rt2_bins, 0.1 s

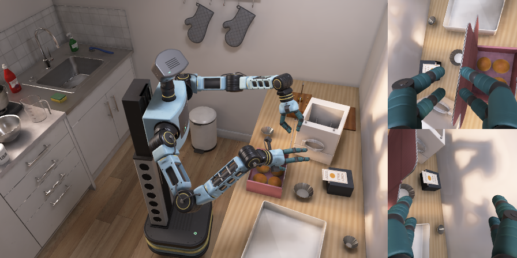R 621 -250 373, 79 43 -44, 57 -25 78, 112, tips 19 -66 131, 19 66 131, -19 66 131, -19 -66 131. L 639 -33 357, 31 -41 -86, -94 2 -35, 21, tips 19 19 131, 19 -19 131, -19 -19 131, -19 19 131. Base. Camera 438 -1156 1306, -18 74 -65, 98 18 -7

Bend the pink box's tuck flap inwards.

0 122 125 120 132 150 124 0 128 128 128 128 128 128 128 128 128 128 128 128 128 128 128 128 128 128 205 128 128 128 128 128 128 128 128 128 128 128 128 128 128 128
